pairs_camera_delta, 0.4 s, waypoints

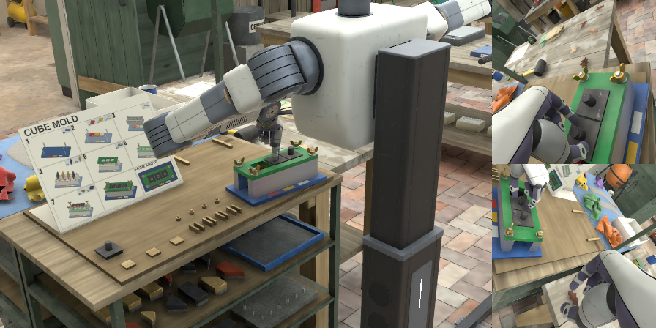R 312 -191 1995, 4 91 41, -99 -1 12, 11, tips 15 29 125, 15 66 126, 7 44 74, -10 40 66, -21 39 60. L 89 -30 1869, 5 91 42, -15 42 -89, 17, tips 15 -24 124, 15 -70 126, 7 -43 73, -10 -40 64, -21 -39 59. Base. Camera 861, -4 -91 -41

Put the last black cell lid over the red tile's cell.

R: thumb thumb_x=+0 thumb_y=-1 thumb_z=+0 index index_x=+0 index_y=+0 index_z=+0 middle middle_x=+0 middle_y=+0 middle_z=-1 ring ring_x=+0 ring_y=+0 ring_z=+0 little little_x=+0 little_y=+0 little_z=+0 | L: position x=-19 y=-22 z=-26 rotation rx=-0.2 ry=-0.2 rz=-0.1 thumb thumb_x=+0 thumb_y=+1 thumb_z=+0 index index_x=+0 index_y=-1 index_z=+0 middle middle_x=+0 middle_y=+0 middle_z=+1 ring ring_x=+0 ring_y=+0 ring_z=+2 little little_x=+0 little_y=+0 little_z=+1 | base forward=+0 left=+0 turn_left=+0.0
